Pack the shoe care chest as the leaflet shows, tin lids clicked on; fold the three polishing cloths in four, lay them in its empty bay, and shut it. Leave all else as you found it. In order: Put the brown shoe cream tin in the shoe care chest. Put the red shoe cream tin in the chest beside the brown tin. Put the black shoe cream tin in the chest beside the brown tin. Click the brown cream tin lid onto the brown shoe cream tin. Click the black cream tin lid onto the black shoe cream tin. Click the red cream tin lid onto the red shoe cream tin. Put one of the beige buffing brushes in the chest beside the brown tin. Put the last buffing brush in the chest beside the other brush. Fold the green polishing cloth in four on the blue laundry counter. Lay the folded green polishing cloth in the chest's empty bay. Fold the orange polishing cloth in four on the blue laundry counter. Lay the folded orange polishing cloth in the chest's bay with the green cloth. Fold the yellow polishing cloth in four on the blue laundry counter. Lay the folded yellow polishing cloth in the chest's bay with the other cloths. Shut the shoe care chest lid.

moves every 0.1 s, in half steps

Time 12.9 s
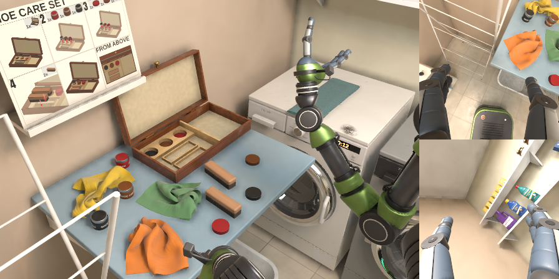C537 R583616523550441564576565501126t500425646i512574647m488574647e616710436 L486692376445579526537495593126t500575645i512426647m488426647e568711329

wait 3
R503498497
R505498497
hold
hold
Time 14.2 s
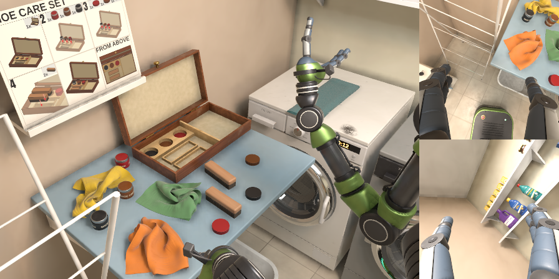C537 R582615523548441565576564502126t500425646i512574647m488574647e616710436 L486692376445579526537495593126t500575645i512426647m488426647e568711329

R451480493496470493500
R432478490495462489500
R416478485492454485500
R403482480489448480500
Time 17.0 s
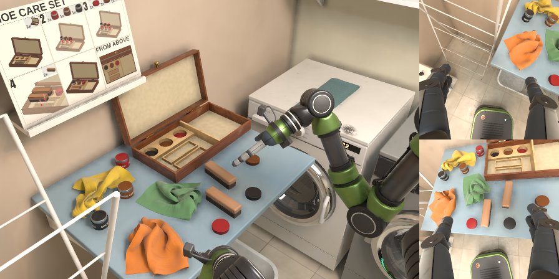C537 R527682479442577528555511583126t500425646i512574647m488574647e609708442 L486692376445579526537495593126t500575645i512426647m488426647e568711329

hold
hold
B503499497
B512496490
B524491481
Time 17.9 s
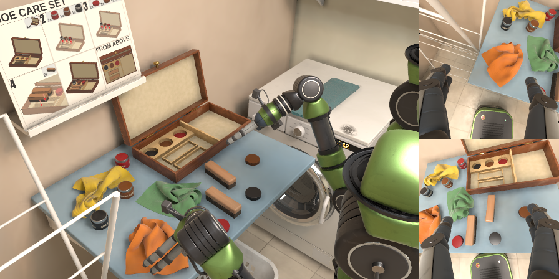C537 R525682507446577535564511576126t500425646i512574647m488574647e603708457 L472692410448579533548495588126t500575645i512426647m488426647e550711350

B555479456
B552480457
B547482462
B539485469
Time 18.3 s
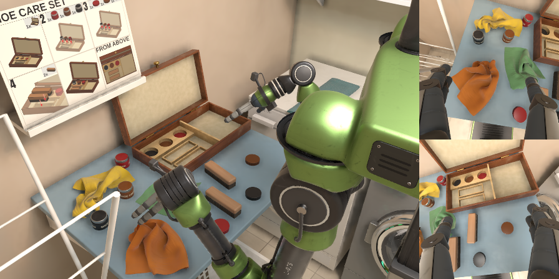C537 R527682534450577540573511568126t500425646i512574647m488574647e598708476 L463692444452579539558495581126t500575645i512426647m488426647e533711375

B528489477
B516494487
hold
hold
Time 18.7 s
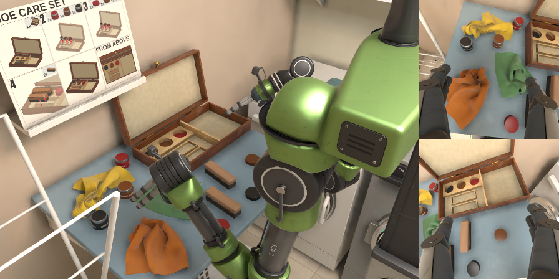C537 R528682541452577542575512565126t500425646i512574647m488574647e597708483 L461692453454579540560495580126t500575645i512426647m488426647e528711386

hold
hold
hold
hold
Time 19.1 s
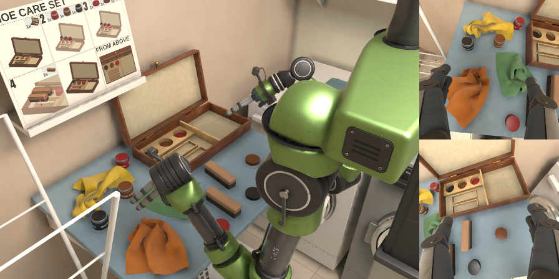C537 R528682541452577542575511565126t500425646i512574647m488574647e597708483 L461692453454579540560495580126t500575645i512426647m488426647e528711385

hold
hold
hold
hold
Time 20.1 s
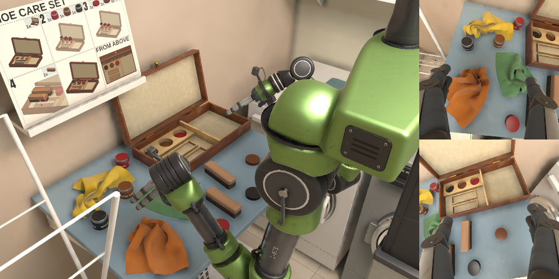C537 R528682541452577542575511565126t500425646i512574647m488574647e597708483 L461692453454579540560495580126t500575645i512426647m488426647e528711385

hold
B501497500
B504487500
B508472500
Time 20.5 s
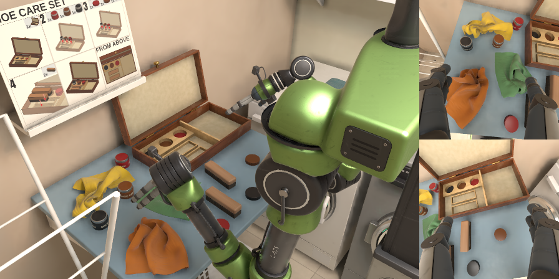C537 R529681542452577543575511565126t500425646i512574647m488574647e598708485 L462692454454579541560494579126t500575645i512426647m488426647e529711387

B511459500
B513454500
B512459500
B508473500
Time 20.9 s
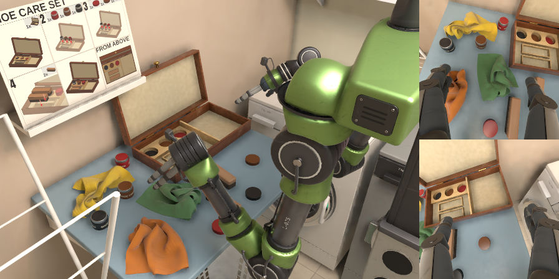C537 R538683562451577542575512565126t500425646i512574647m488574647e605708501 L471692474453579540561496579126t500575645i512426647m488426647e536711403

hold
hold
hold
hold
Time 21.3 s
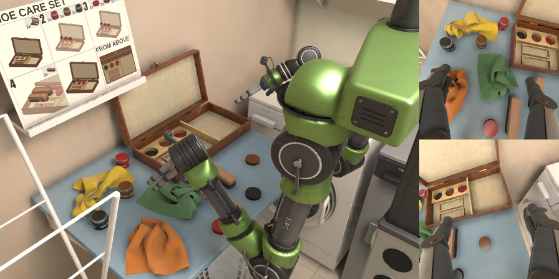C537 R537681559452577543575511565126t500425646i512574647m488574647e606708503 L470692471454579541560494580126t500575645i512426647m488426647e538711405

hold
hold
hold
hold
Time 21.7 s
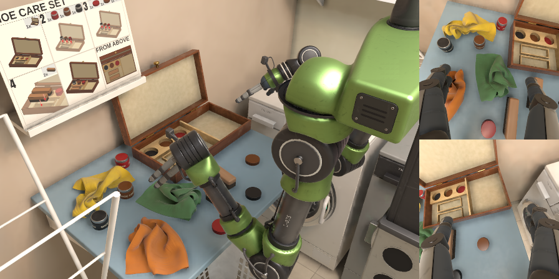C537 R538682561452577542575512565126t500425646i512574647m488574647e606708503 L471692474454579540560495579126t500575645i512426647m488426647e537711405

hold
hold
hold
hold
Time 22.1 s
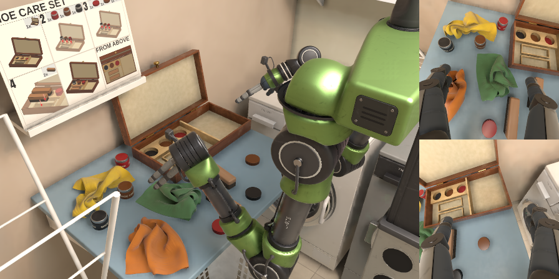C537 R537682560452577542575511565126t500425646i512574647m488574647e606708503 L471692473454579540560495580126t500575645i512426647m488426647e537711405

L499500502500498498500t500497500i500503500m500503500
L493502504501494496500t500489500i500511500m500511500
L483504506500488490500t500488500i500512500m500512500
L474506510501482485500t500489500i500511500m500511500
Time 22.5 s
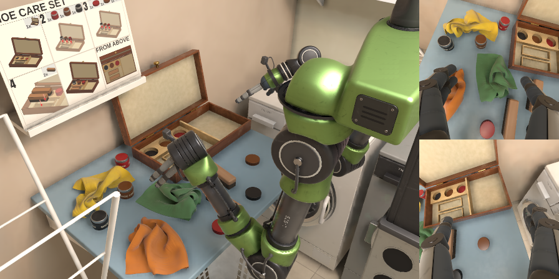C537 R538682561452577542575511565126t500425646i512574647m488574647e606708503 L469693474455581538557493582110t500564646i512437647m488437647e536711406

L462508515502478481500t500489500i500511500m500511500
L457512518501474477500t500489500i500511500m500511500
L449512520502470475500t500489500i500511500m500511500
L447514521502466473500t500489500i500511500m500511500
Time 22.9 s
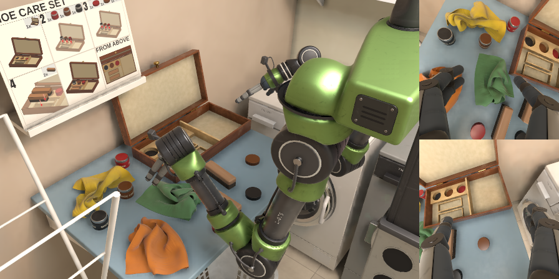C537 R538682561452577542575511565126t500425646i512574647m488574647e606708503 L461695477461586533542485589085t500552646i512449647m488449647e530709410

L444514524502464473500t500496500i500503500m500503500
L444514524501464471500t500483499i500513500m500513500
L446514523502466473500t500499500i500501500m500501500
L447514521502468473500t500484498i500513499m500513499
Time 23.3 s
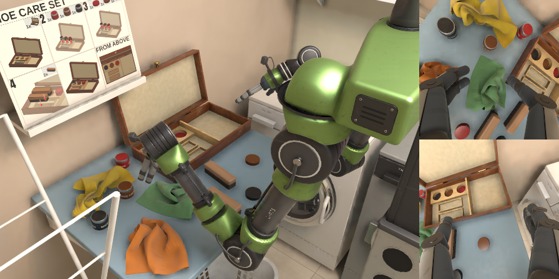C537 R538682561452577542575511565126t500425646i512574647m488574647e606708503 L452698481470592526520480596067t500542646i512458647m488458647e522707415

L447514521500468473500t500504500i500498500m500498500
L445516521500466473500
L444518524500464473500i500495500m500495500
L444524526500464473500t500504500
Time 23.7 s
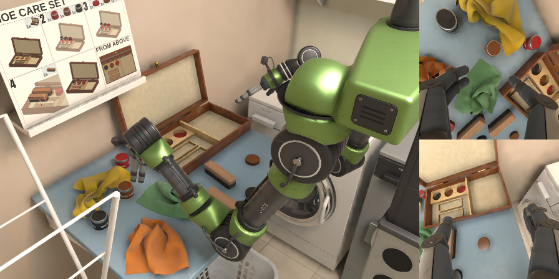C537 R538682561452577542575511565126t500425646i512574647m488574647e606708503 L443701484480596521497478598070t500544646i512457647m488457647e514704419

L447530527498464476500
L449538529497464478500
L452546530493466481500
L454550532492468483500
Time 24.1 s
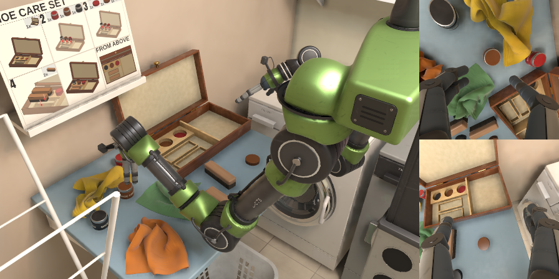C537 R538682561452577542575511565126t500425646i512574647m488574647e607708503 L434708489490598515475483595071t500545646i512456647m488456647e508700424

L461548528492472485500
L471542523493476489500
L479530515494482493500
L488520509497488495500
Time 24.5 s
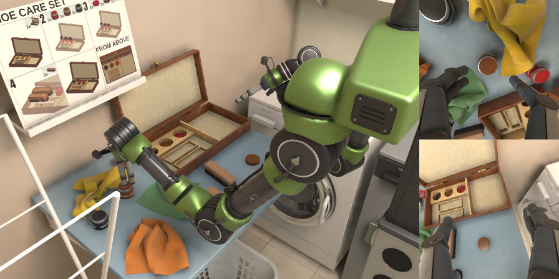C537 R537682561452577542575511565126t500425646i512574647m488574647e607708503 L429715493495599510461489592072t500545646i512456647m488456647e505697427

L493508504
hold
L500500500
hold
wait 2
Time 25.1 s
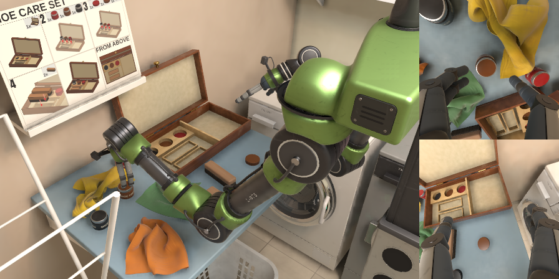C537 R538682561452577542575511565126t500425646i512574647m488574647e607708503 L428716494496599510460489591072t500545646i512456647m488456647e504697428

hold
hold
L502496500
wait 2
L502500500
L501506498
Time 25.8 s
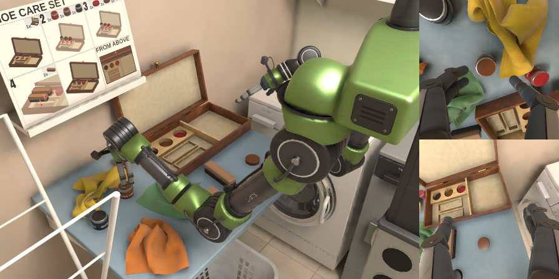C537 R538682561452577542575511565126t500425646i512574647m488574647e607708503 L428716494496599510460489591072t500545646i512456647m488456647e504697428

L501514498
L503524497
L501532498
L501538498
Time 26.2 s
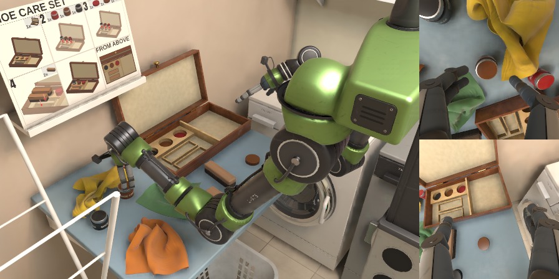C537 R538682561452577542575511565126t500425646i512574647m488574647e607708503 L428720494496599510460489591072t500545646i512456647m488456647e505697428

L501542498
L501542498
L503538497
L502530500
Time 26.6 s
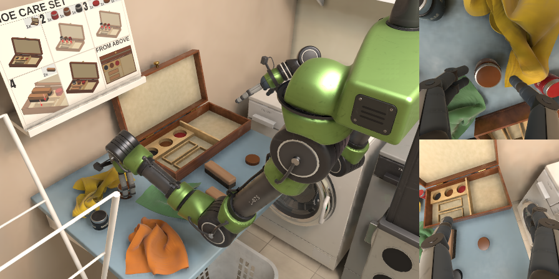C537 R538682561452577542575511565126t500425646i512574647m488574647e607708503 L428727493496599510460489591072t500545646i512456647m488456647e507699426

L502522500
L502516500
hold
hold
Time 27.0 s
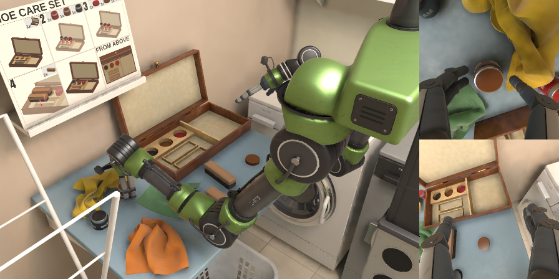C537 R538682561452577542575511565126t500425646i512574647m488574647e607708503 L429730494496599510460489591072t500545646i512456647m488456647e507699426

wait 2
Lt500495500i500505500m500505500
hold
Lt500495500i500505500m500505500
Lt500495500i500505500m500505500
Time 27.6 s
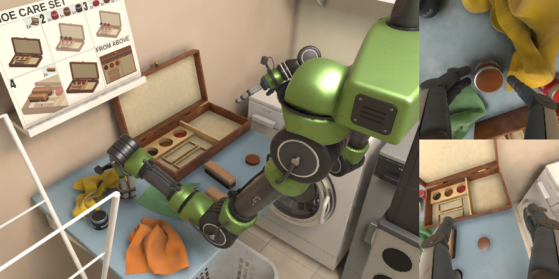C537 R538682561452577542575511565126t500425646i512574647m488574647e607708503 L429730494496599510460489591062t500540646i512461647m488461647e507699426

Lt500495500i500505500m500505500
Lt500495500i500505500m500505500
Lt500495500i500505500m500505500
Lt500495500i500505500m500505500
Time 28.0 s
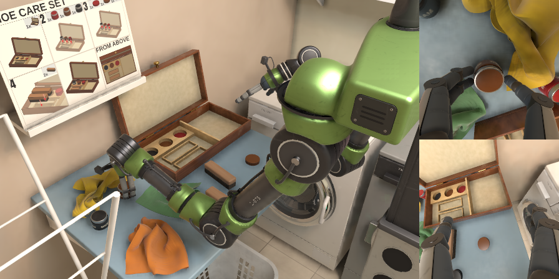C537 R538682561452577542575511565126t500425646i512574647m488574647e607708503 L429730494496599510460489591051t500534646i512466647m488466647e507699426

Lt500495500i500505500m500505500
Lt500495500i500505500m500505500
Lt500500499i500500499m500505500
Lt500496499i500503499m500503499
Lt500489497i500508498m500507498
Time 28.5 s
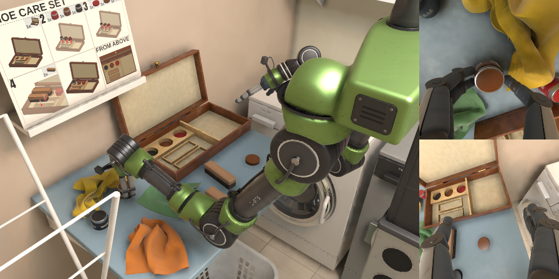C537 R538682561452577542575511565126t500425646i512574647m488574647e607708503 L429730494496599510460489591047t500533645i512468646m488470647e507699426

Lt500482496i500512498m500511497
Lt500482495i500513497m500512497
Li500514497m500513497
Lt500484496
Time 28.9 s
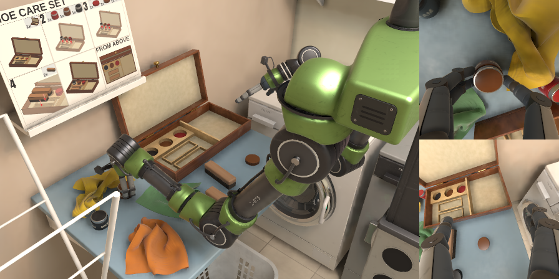C537 R538682561452577542575511565126t500425646i512574647m488574647e607708503 L429730494496599510460489591044t500530645i512468646m488470647e507699426

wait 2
L501492498
L501482498
L501464498
L502450500
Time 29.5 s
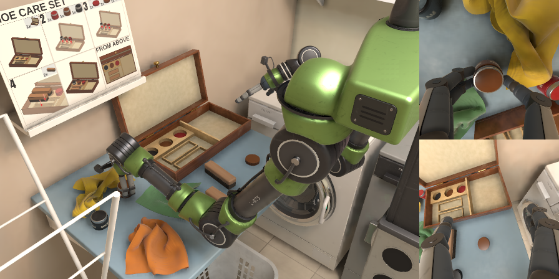C537 R537682561452577542575511565126t500425646i512574647m488574647e607708503 L429727493496599510460489591044t500530645i512469646m488470647e507699426

L503434503
L507428511498500500500
L512434526498502500500
L523448546500506500500
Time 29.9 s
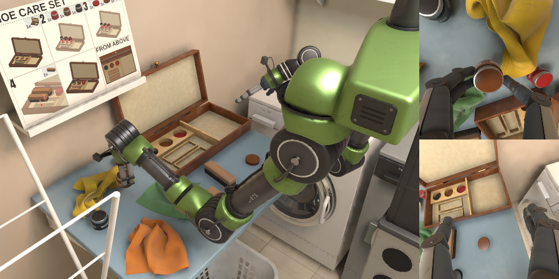C537 R537682561452577542575511565126t500425646i512574647m488574647e607708503 L429717495496599509460490591044t500530645i512469646m488470647e505697429

L536464572500508500500
L547480594500512500500
L553488611500514500500
L556494616500514500500
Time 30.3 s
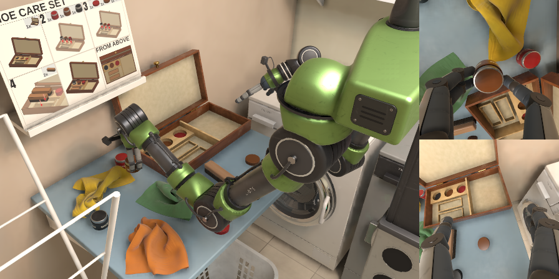C537 R537682561452577542575511565126t500425646i512574647m488574647e607708503 L436713509496600509466490593044t500530645i512469646m488470647e504694436

L556496614500514500500
L555498608500512500500
L552498607502512500500
L550500607502510500500
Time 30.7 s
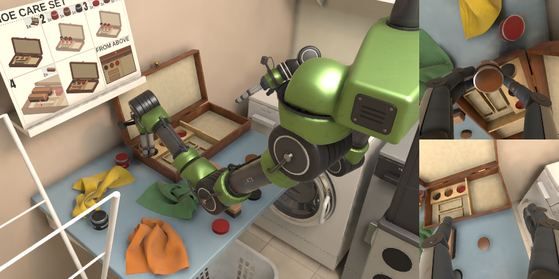C537 R538682561452577542575511565126t500425646i512574647m488574647e607708503 L444712528497600509473491596044t500530645i512469646m488470647e505689446

L550504607502510500500
L550504605502510501500
L546506596502508501500
L540508583500508502500
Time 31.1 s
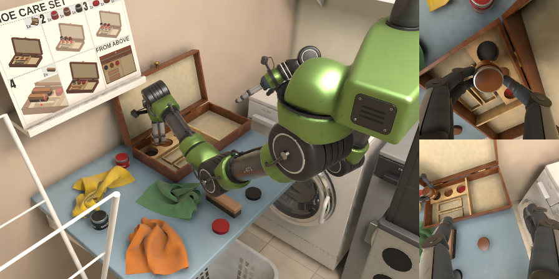C537 R538682561452577542575511565126t500425646i512574647m488574647e607708503 L452713547498599510478490597044t500530645i512469646m488470647e506682456

L531516562
L523524546500504500500
L514528525502502500500
L507528511
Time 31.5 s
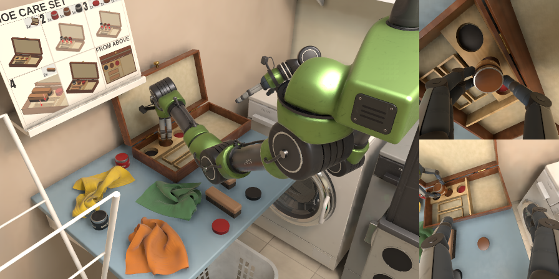C537 R538682561452577542575511565126t500425646i512574647m488574647e607708503 L457717556498600509481491598044t500530645i512469646m488470647e507678461

L502522501
L500514498
L501508496
hold
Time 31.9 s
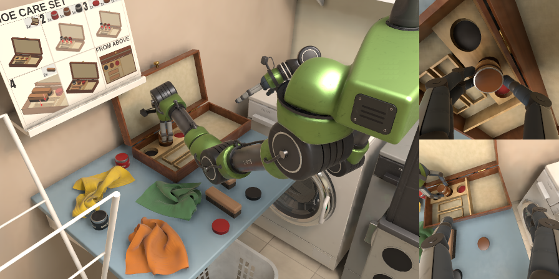C537 R538682561452577542575511565126t500425646i512574647m488574647e607708503 L457721557498599510481490598044t500530645i512469646m488470647e508678461

hold
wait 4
L499498496
hold
hold
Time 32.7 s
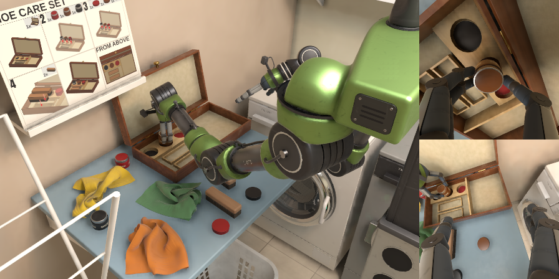C537 R538682561452577542575511565126t500425646i512574647m488574647e607708503 L457721556498599510481490598044t500530645i512469646m488470647e508678461

hold
L500498500
hold
L499500502
L499502502
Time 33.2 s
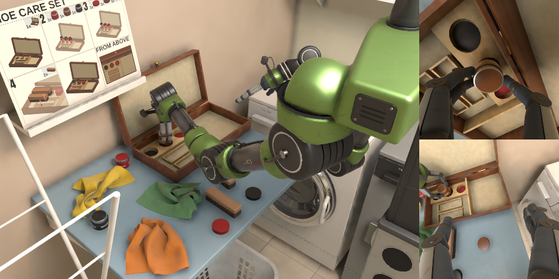C537 R538682561452577542575511565126t500425646i512574647m488574647e607708503 L457721557498599510481490598044t500530645i512469646m488470647e507678461

L499504502
L498506500
L500508500
L500508498
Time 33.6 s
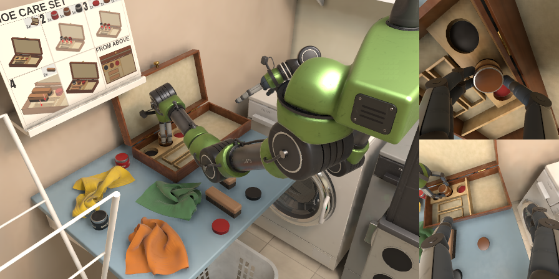C537 R538682561452577542575511565126t500425646i512574647m488574647e607708503 L456723557498599510481490598044t500530645i512469646m488470647e507677462

L501508498
L501508498
L501510498
L501510498
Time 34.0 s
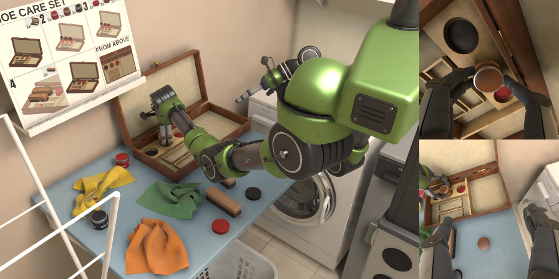C537 R538682561452577542575511565126t500425646i512574647m488574647e607708503 L456724558498599510481490598044t500530645i512469646m488470647e507677462

L501508496
L501508496
L499508496
L500508498
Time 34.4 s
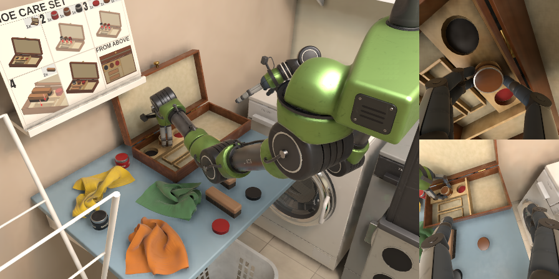C537 R538682561452577542575511565126t500425646i512574647m488574647e607708503 L456726557498599510481490598044t500530645i512469646m488470647e507678461

L500506498
hold
L501498498
hold
hold
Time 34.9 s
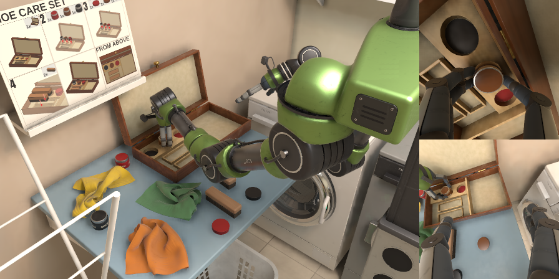C537 R538682561452577542575511565126t500425646i512574647m488574647e607708503 L456727557498599510481490598044t500530645i512468646m488470647e507677462

hold
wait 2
Lt500486497
Lt500493499i500507499m500506499
Lt500501500i500499500m500499500
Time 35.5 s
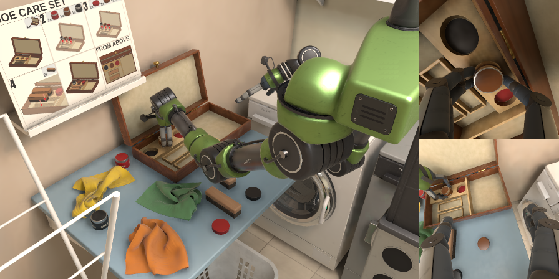C537 R538682561452577542575511565126t500425646i512574647m488574647e607708503 L456727557498599510481490598044t500531645i512469646m488470647e507677461

Lt500501500i500498500m500498500
Lt500502500i500497500m500497500
Lt500503500i500496500m500496500
Lt500503500i500496500m500496500
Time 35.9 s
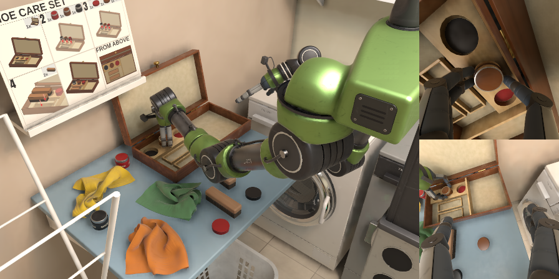C537 R538682561452577542575511565126t500425646i512574647m488574647e607708503 L456726558498599510481490598049t500533645i512466646m488468646e507677461

Li500496500m500496500
Li500496500m500496500
hold
Lm500497500
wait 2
L501496496
L501490496
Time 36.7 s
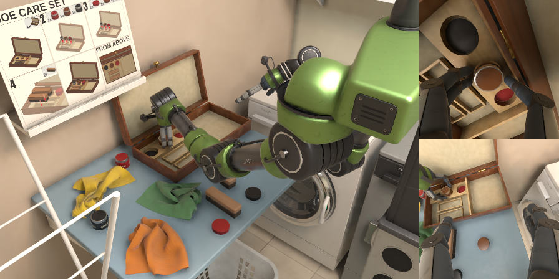C537 R538682561452577542575511565126t500425646i512574647m488574647e607708503 L456726557498599510481490598056t500535645i512462646m488463646e507677461

L501480496i500500501m500500501
L499470494t500501500i500502500m500501500
L497460486502496501500t500502500
L494456477504494501500i500502500
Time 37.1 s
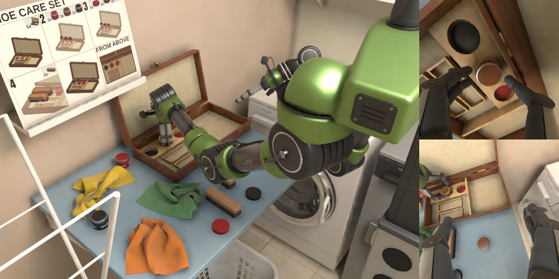C537 R538682561452577542575511565126t500425646i512574647m488574647e607708503 L456722556497599511480489597056t500536645i512463646m488463647e507678461

L494466477
hold
hold
hold
hold
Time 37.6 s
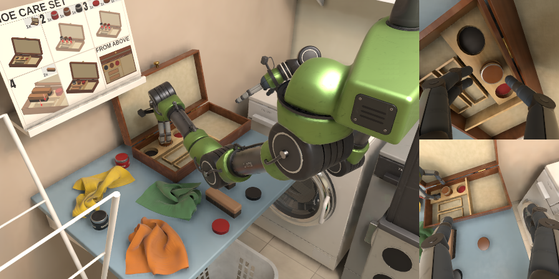C537 R538682561452577542575511565126t500425646i512574647m488574647e607708503 L455719554497599512478488597056t500537645i512464647m488464646e508680459

hold
L498494490502498501500t500504500i500496500m500496500
L495488481504496501500t500507500i500493500m500493500
L485482462507490503500i500494500
L475478446509486502500m500496500
